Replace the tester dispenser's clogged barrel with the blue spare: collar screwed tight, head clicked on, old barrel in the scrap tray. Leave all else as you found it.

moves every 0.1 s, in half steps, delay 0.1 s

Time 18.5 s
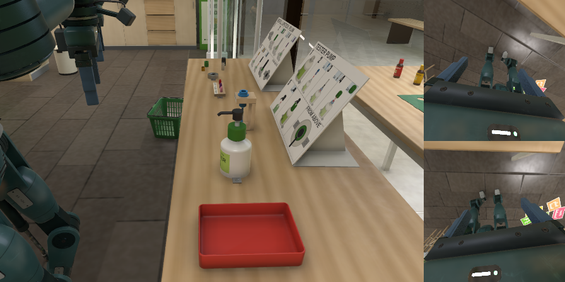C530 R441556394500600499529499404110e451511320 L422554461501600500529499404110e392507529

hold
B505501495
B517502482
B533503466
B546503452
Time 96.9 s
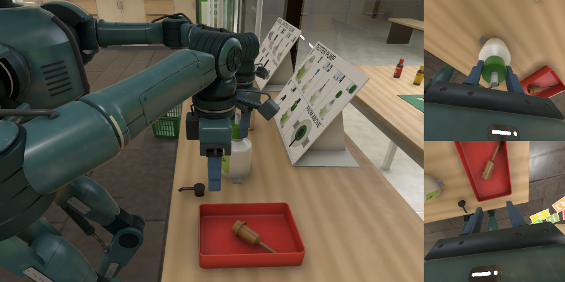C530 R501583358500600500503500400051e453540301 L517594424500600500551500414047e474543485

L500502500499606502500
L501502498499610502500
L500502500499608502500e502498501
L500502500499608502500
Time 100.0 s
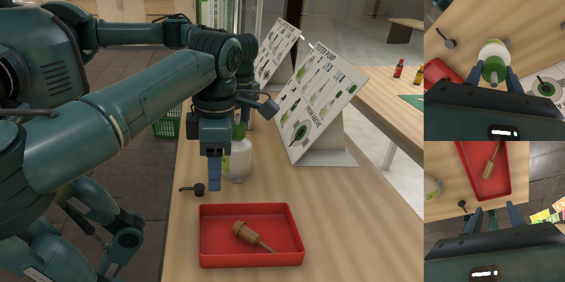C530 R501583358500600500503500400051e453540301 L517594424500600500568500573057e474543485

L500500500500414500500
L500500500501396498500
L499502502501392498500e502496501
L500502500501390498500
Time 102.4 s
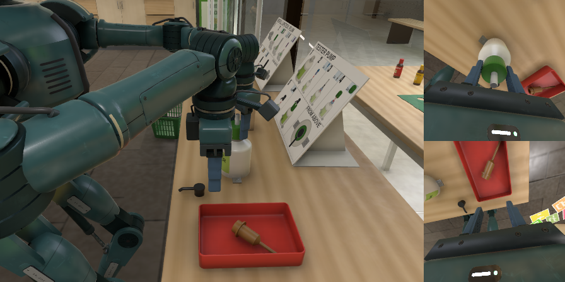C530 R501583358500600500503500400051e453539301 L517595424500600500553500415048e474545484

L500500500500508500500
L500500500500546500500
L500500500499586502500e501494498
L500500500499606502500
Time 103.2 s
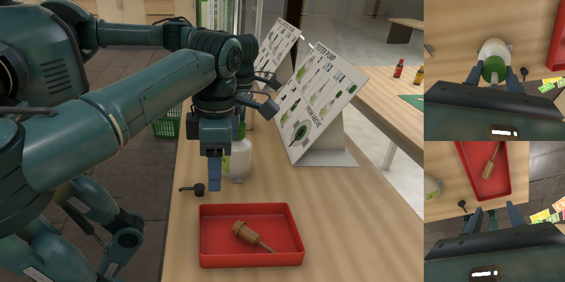C530 R501583358500600500503500400051e453539301 L517595424500600500444501417047e474545485

L500500500499608502500
L500500500499610502500e501496498
L500500500499608502500
L500500500498608503500
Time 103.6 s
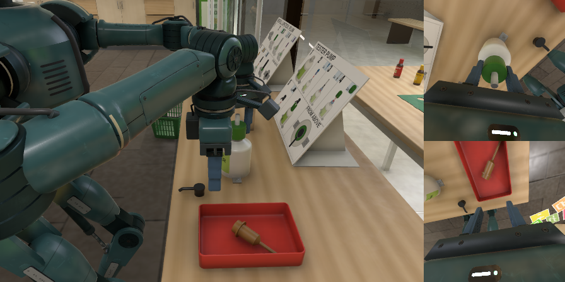C530 R501582358500600500503500400051e453539301 L517595424501600501402501483047e474544485

L500500500499610504500e500494500
L500500500499610504500
L500500500499608504500
L500500500499608504500
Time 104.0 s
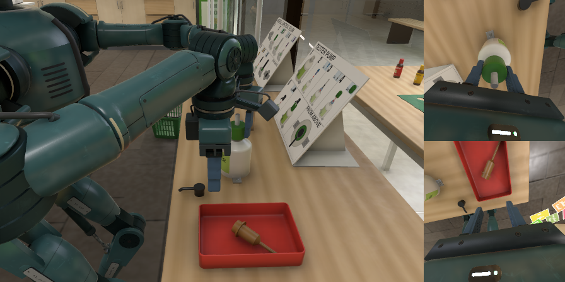C530 R501583358500600500503500400051e453541301 L517595424501600500414501552047e474544485

L500500500501608503500e502498494
L500500500501610503500
L500500500501610503500
L500500500501608503500e502498494
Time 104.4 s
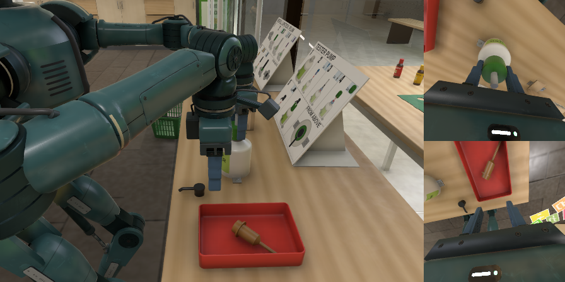C530 R501583358500600500503500400051e453540301 L517595424501600500489501599047e474544485

L500500500501608503500
L500500500501610503500
L500500500501602503500e502496494
L500500500502564501500
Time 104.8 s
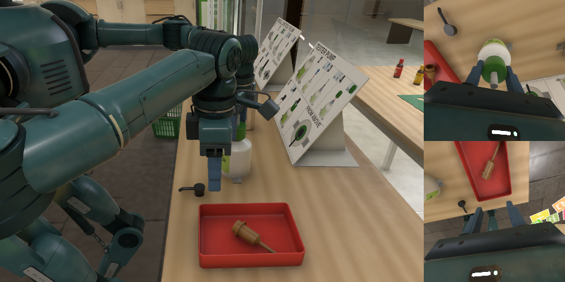C530 R501583358500600500503500400051e453539301 L517595424500600500563500578047e474543485

hold
hold
hold
L500498500502498501513
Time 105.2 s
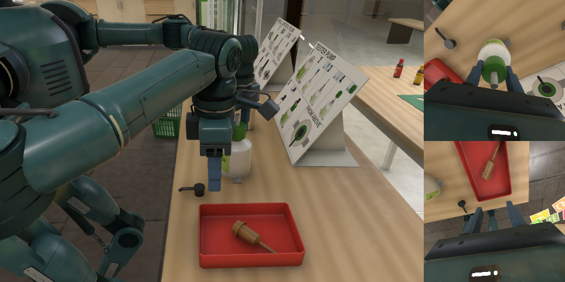C530 R501583358500600500503500400051e453539301 L517595424501600500570500571047e474543485

L500498500502490501500
L502500501500454500500
L500502500500414500500
L500500500503394499500e500496500
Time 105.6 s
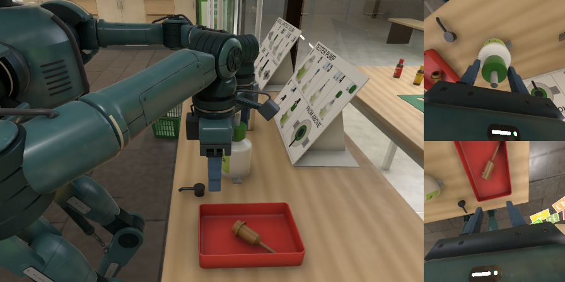C530 R501583358500600500503500400051e453539301 L517595424500600500552500586060e474543485

L500500500503392499500
L500500500501392498500
L500498500501392498500
L500500500500392500500e501498498
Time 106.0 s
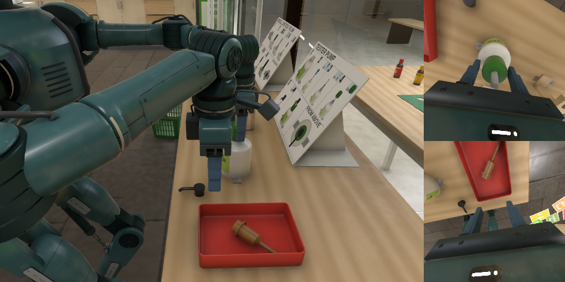C530 R501583358500600500503500400051e453540301 L517595424500600500474500596060e474544485

L500502500500392500500
L500502500501390498500
L500500500503390499500
L500498500503392499500e501496498
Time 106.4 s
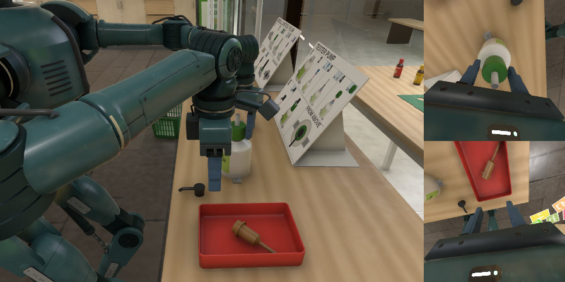C530 R501583358500600500503500400051e453540301 L517595424500600500407500538060e474544485

L500500500501392498500
L500500500500392500500
L500498500500392500500
L500500500501392498500
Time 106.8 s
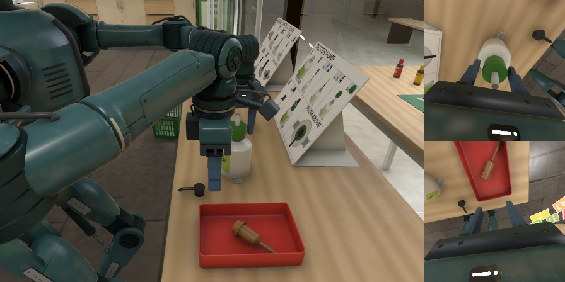C530 R501583358500600500503500400051e453541301 L517595424500600500405500468060e474544485

L498500499501392498500e501498498
L500500500500390500500
L500502500500392500500
L500502500501392498500e501502498
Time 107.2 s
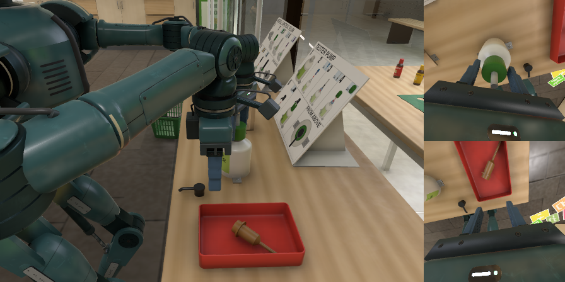C530 R501583358500600500503500400051e453539301 L517595424500600500458500409060e474544485

L500500500503392499500
L500500500501390498500
L500500500500398500476e500502500
L499500502500438500500
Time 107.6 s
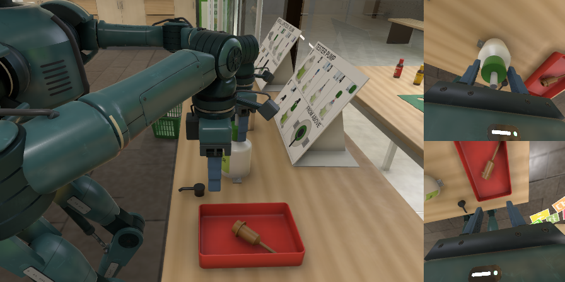C530 R501583358500600500503500400051e453540301 L517595424500600500537500407060e474545484

hold
L500500500500498500500
L500500500500508500500
L500500500500546500500
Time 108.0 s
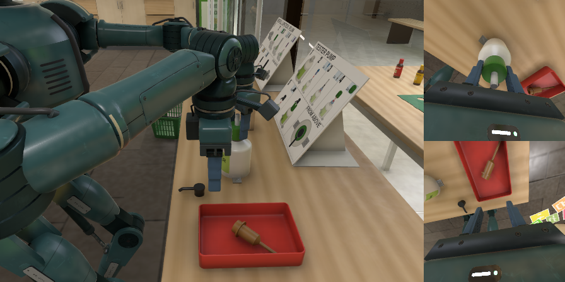C530 R501583358500600500503500400051e453539301 L517595424500600500551500414047e474545485

L500500500500586500500
L500500500499604502500e501496498
L500500500499608502500
L500500500499608502500
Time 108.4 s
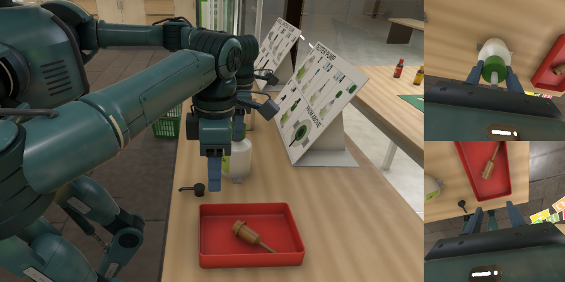C530 R501583358500600500503500400051e453540301 L517595424500600500492500400047e474545485

L500500500499608502500e500496500
L500500500499608502500
L500500500499608502500
L500500500498608503500e501496498
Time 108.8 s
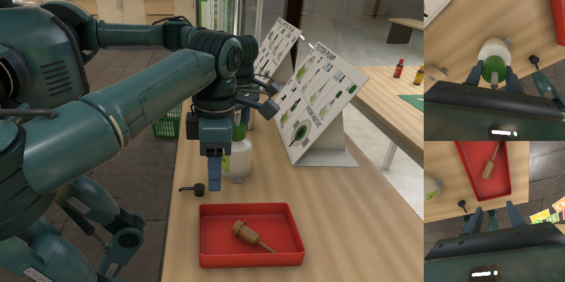C530 R501583358500600500503500400051e453540301 L517595424501600501423501437047e474545485

L500500500498608503500
L500500500498608503500
L500500500498610503500
L500500500499608504500e501494496
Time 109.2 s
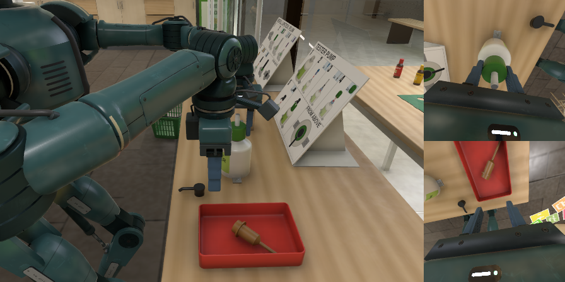C530 R501583358500600500503500400051e453540301 L517595424501600500401501513047e474544485

L500500500501608503500
L500500500501608503500
L500500500501608503500
L500500500501608503500
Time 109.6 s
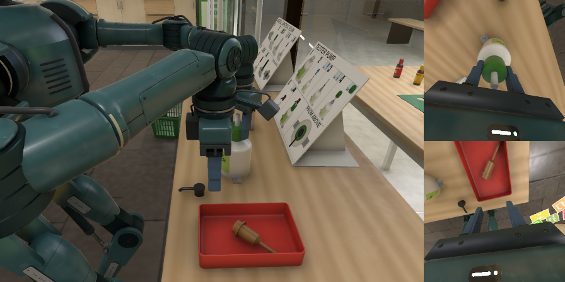C530 R501583358500600500503500400051e453539301 L517595424501600500441501581047e474544485

L500500500501608503500e502496494
L500500500501608503500
L500500500500606500500
L500500500500586500500
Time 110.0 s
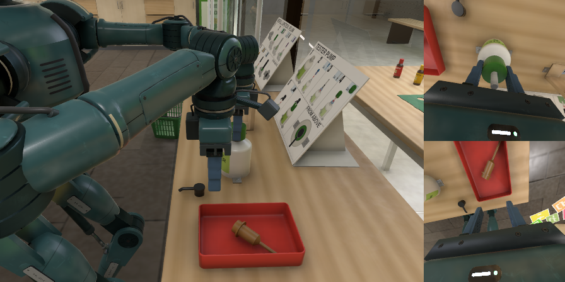C530 R501583358500600500503500400051e453539301 L517595424500600500527500596047e474544485

L500500500499568502500e501494498
L500500500499560502500
L500500500499554502500
L500500500499534502500
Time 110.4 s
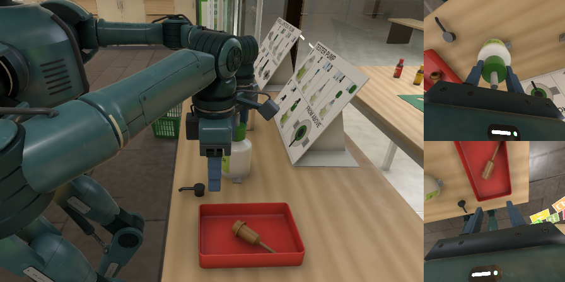C530 R501583358500600500503500400051e453539301 L517595424500600500562500578048e474543485

L500500500500516500500
hold
hold
hold
L500500500500502500517
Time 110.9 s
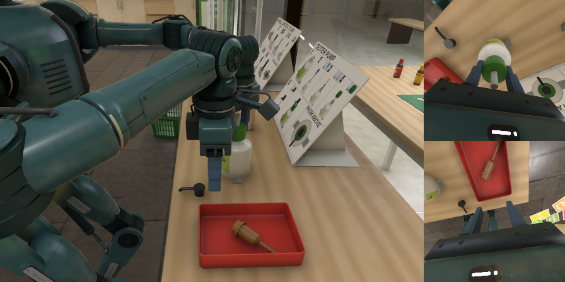C530 R501583358500600500503500400051e453539301 L517595424500600500569500572047e474544485

hold
hold
L500500500500502500500
hold
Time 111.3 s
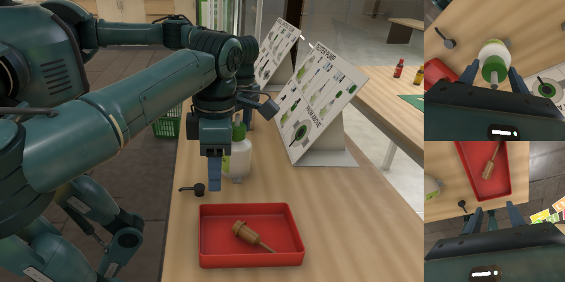C530 R501583358500600500503500400051e453539301 L517595424500600500570500571064e474544485

hold
L500488500500498500500
L500468500500492500500
L500442500500486500500
L500418500500480500500
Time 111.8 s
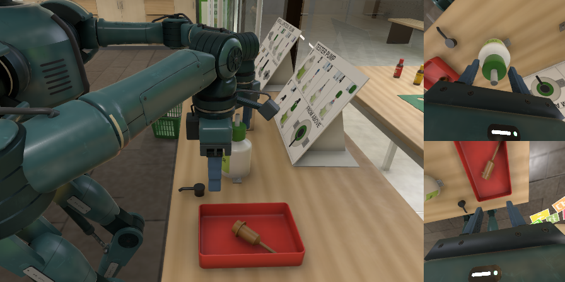C530 R501583358500600500503500400051e453539301 L517592424500600500568500573064e474542485

R496504512 L496412509500476500500e495452507
R492512533 L491420528500472500500e491454523
R488522560 L485446557500472500500
R484530579 L477478583500472500500
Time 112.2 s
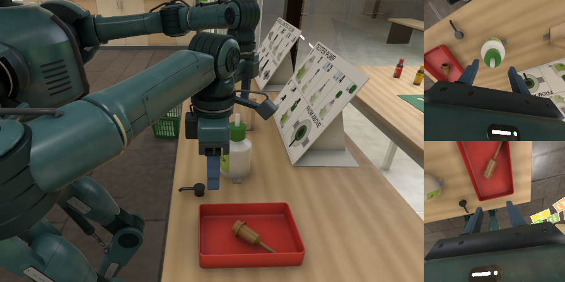C530 R500585363500600500503500400051e456541304 L515573428501600500552500585064e472532490

R480534593 L472498597500474500500
R477536596 L470504601502474501500
R480542593 L470502601502474501500e458502590
R481550587 L470504601499474502500
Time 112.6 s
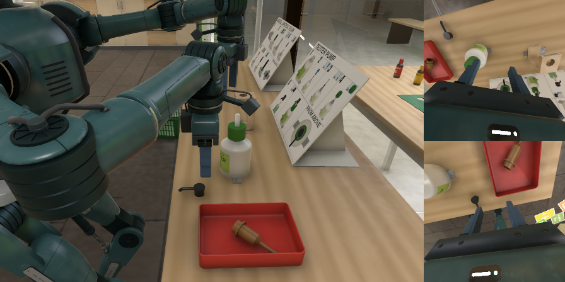C530 R496591380500600500503500400051e463543313 L510572446501600500536499593064e468534505

R483564574 L470502601499474502500
R489580555500500500500 L470504601502474501500
R493580532e509534526 L471504599502476501500
R496566512e502522511 L471502599502476501500
